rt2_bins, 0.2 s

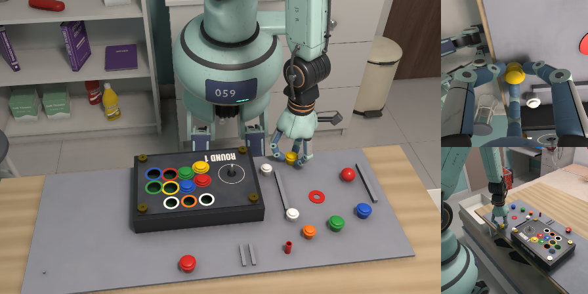R 312 134 813, 1 0 -100, 86 -51 1, 30, tips 0 -23 147, 19 11 147, -21 12 147. Base. Camera 1059 -87 1583, -71 4 -70, 5 100 1

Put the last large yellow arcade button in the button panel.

0 128 128 128 128 128 128 230 128 130 127 125 126 126 130 127 127 128 128 128
